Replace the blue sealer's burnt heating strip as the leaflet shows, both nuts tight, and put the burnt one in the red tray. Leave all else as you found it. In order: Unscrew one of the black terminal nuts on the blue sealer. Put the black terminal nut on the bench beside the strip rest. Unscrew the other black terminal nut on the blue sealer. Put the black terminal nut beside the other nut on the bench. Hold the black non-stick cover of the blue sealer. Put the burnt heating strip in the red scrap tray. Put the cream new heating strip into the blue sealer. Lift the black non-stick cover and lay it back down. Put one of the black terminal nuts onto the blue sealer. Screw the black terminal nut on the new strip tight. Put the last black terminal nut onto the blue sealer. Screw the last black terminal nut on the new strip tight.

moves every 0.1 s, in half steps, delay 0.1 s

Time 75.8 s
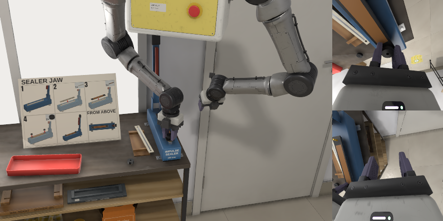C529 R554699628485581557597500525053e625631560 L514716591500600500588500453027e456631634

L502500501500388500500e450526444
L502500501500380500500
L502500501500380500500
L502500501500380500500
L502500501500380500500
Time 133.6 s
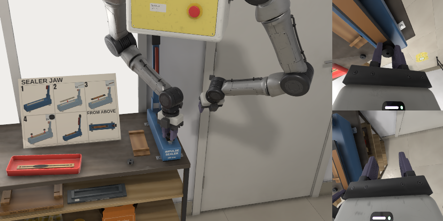C529 R555703632487582556597500522052e622633563 L513716591500600500581500442026e460629637

hold
L498500499500500500510
hold
hold
hold
L503500500500476500500
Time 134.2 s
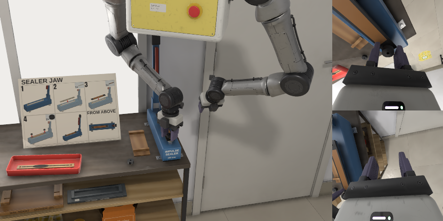C529 R555703632487582556597500522052e623633563 L513716590500600500580500440036e460629637

L503500500500432500500
L500502500500400500500
L500502500500390500500
L502500501500388500500
L502500501500388500500
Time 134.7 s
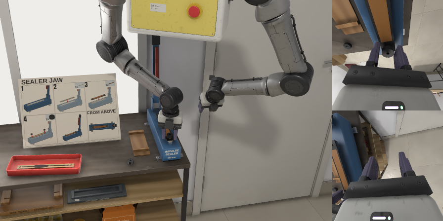C529 R554703632487582556597500522052e623633564 L514716590500600500600500497036e451634628

L500500500500388500500
L500500500500388500500
L500500500500388500500
L500500500502388501500
L500500500502388501500e481512431
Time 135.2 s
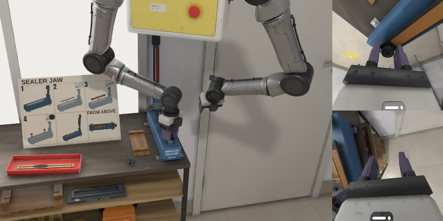C529 R555703632487582556597500522052e623633564 L514716591500600499555501583036e440639610

L501500498500388500500
L500500500501388498500
L501500498502390501500
L501500498502390501500
L502500501500388500500e503502423
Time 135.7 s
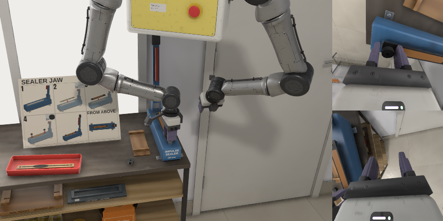C529 R554703632487582556597500522052e622633564 L513716590500600499459500591036e437642590

L500500500501388498500
L500500500502388501500
L501500498500388500500
L501500498500388500500e527492419
L500500500502388501500
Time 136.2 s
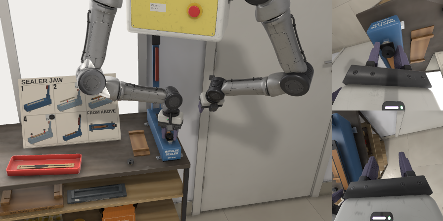C529 R555703632487582556597500522052e622633564 L514716591500600499401500514036e440642569

L500500500502390501500
L501500498502414501500
L500498500502456501500
hold
L500500503501500498500
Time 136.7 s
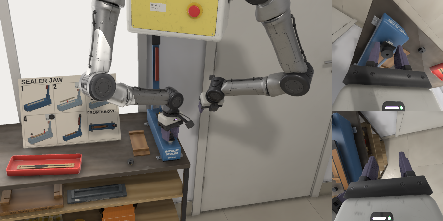C529 R555703631487582556597500522052e622632563 L514716590499600499421499438036e449639552

hold
hold
L500500500500500500479
hold
hold
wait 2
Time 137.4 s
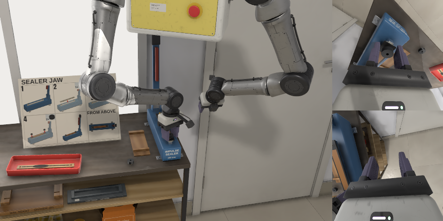C529 R555703632487582556597500522052e622633563 L513716591500600500421500438036e449639552

hold
hold
hold
L500500500500524500500e484506523
L500500500500568500500
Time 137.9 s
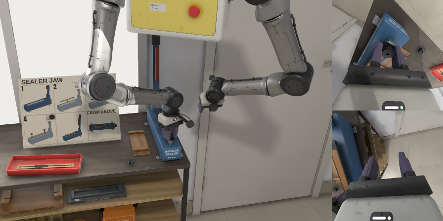C529 R555703632487582556597500522052e622632563 L514716591500600500421500439026e449639552

L500500500500600500500
L501500498500610500500e462512585
L501498498500612500500
L501498498500614500500
L503498500500612500500
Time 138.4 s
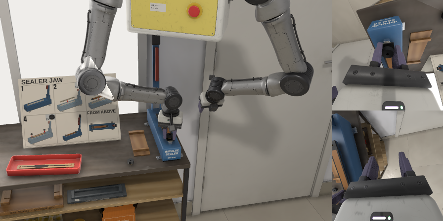C529 R555703632487581557597500522052e622633563 L513716591500600500403500524026e440642570

L503498500500612500500
L503498500500612500500e493500587
L503498500500612500500
L503498500500612500500
L503498500500612500500
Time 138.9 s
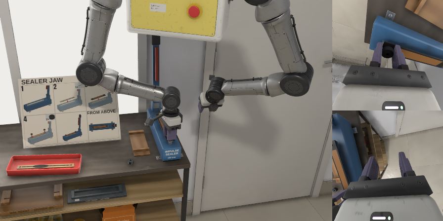C529 R554703632487581556597500522052e622633563 L513716591500600500469500595026e437642591

L501498498500612500500
L503498497500612500500e521486579
L503498497500612500500
L503498497500612500500
L503498497500612500500
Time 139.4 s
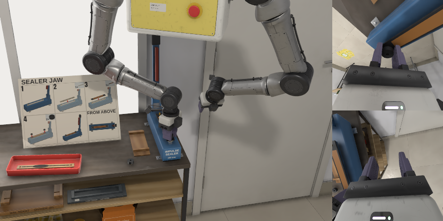C529 R555703632487581557597500522052e622632563 L513716591500600500565500576026e441639611

L503498497500612500500
L503498497498612499500
L503498497498612499500
L501498496500612500500e555472563
L500498497500612500500
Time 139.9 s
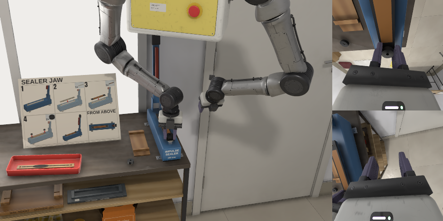C529 R555703632487581557597500522052e622633563 L514716591500600500599500486026e450634628

L500498497500586500500
L500498497500544500500
hold
hold
L500498497500498500510
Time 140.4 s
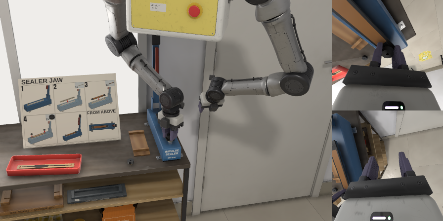C529 R555703632487582556597500522052e622632563 L514716591500600500580500440026e460629637

hold
hold
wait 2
L500500503
L500500503500492500500
L500500500500454500500
